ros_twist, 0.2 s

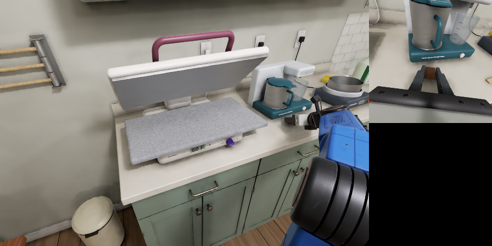R 249 -802 29, 37 -76 -53, -90 -44 0, 33. Camera 401 116 540, 37 -75 -55, -91 -42 -5

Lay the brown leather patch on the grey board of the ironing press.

twist: {linear: {x: 0.057, y: 0.091, z: 0.149}, angular: {x: -0.02, y: 0.05, z: -0.05}}
gripper: {position: 0.028}
